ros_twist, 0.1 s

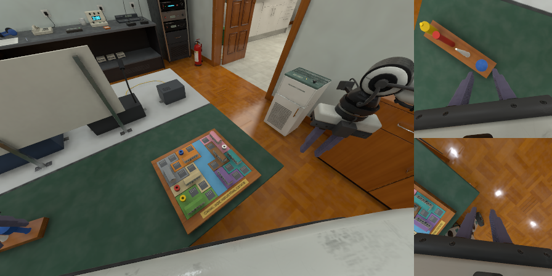R 349 -410 948, 0 0 -100, -54 -84 0, 34. L 277 534 869, 15 19 -97, 79 -61 0, 48. Base. Camera 145 -13 1342, 62 -11 -77, -17 -99 0

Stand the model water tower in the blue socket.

right_twist: {linear: {x: 0.000, y: 0.000, z: 0.000}, angular: {x: 0.00, y: 0.00, z: 0.00}}
right_gripper: {position: 0.034}
left_twist: {linear: {x: 0.044, y: 0.056, z: -0.022}, angular: {x: 0.00, y: 0.00, z: 0.00}}
left_gripper: {position: 0.048}
cmd_vel: {linear: {x: 0.000, y: 0.000}, angular: {z: 0.00}}
